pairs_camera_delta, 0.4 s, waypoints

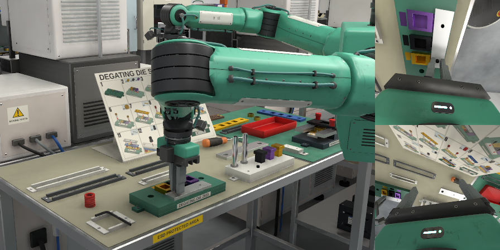R -42 -142 1553, 0 96 26, 28 -25 93, 110. L -25 155 1202, -2 97 26, 65 21 -73, 14. Base. Camera 522, 1 -96 -27

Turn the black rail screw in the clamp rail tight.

R: position x=+0 y=+0 z=+0 | L: position x=-1 y=+2 z=+1 rotation rx=+0.7 ry=-21.4 rz=-6.0 grip=-14 | base forward=+0 left=+0 turn_left=+0.0
